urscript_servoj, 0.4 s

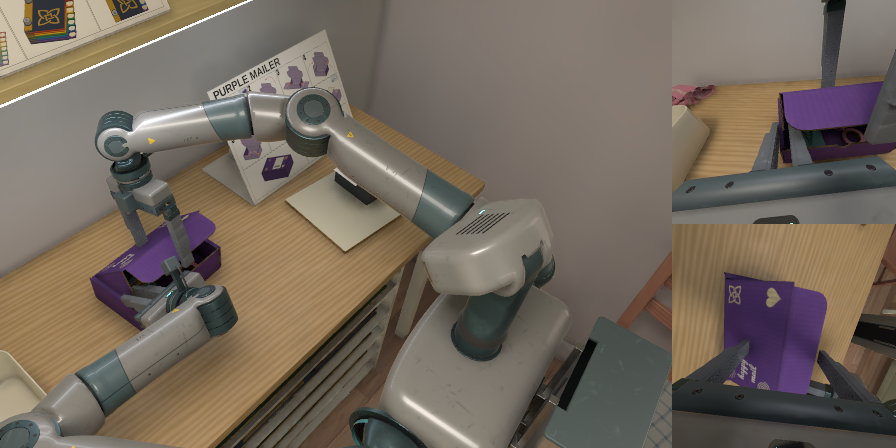R joints 105 2 -111 54 -54 94 -43, 669 9 149, -28 0 -96, -96 0 28, 127. L joints 83 32 -96 128 23 -93 99, 660 103 99, 83 0 -56, 2 -100 3, 17. Torso joints 611. Base. Camera 10 509 1097, 33 -60 -73, -81 -57 10
servoj([1.8348, 0.0271, -1.9343, 0.9351, -0.9427, 1.6396, -0.7443]) # right
rq_move(2) # right
servoj([1.4513, 0.5575, -1.6818, 2.2302, 0.4077, -1.6272, 1.7334]) # left
rq_move(221) # left
set_torso([0.611])
set_base([0.000, 0.000, 0.0000])

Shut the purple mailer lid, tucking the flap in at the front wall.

servoj([1.8307, 0.0251, -1.9342, 0.9318, -0.9415, 1.6390, -0.7464]) # right
servoj([1.4723, 0.5725, -1.6464, 2.3484, 0.4566, -1.7327, 1.7527]) # left
set_base([0.000, 0.000, 0.0002])
